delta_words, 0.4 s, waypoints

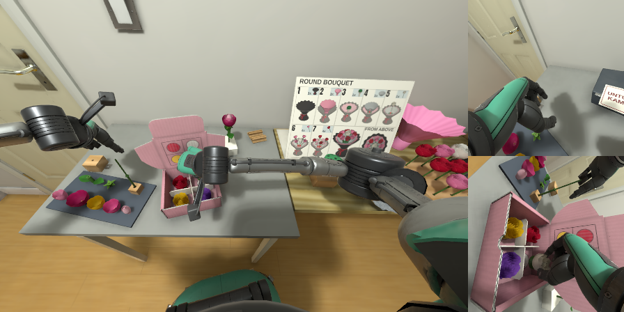R -96 415 299, 17 87 46, -94 1 34, 15, tips 15 26 125, 15 68 126, 6 43 73, -10 40 65, -21 39 59. L -360 353 349, 12 95 30, 78 10 -62, 27, tips 15 -18 124, 15 -76 125, 6 -43 74, -10 -41 66, -22 -39 59. Base. Camera 487, 3 75 66, 100 -4 0

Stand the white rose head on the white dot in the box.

R down 28 tipaway 0 close 4t500502499i501497499m500501501r500500500l500500500 L right 0 ccw 1 tipleft 1 open 1t500501500i500500500m500500499r500500500l501500499 B500500500
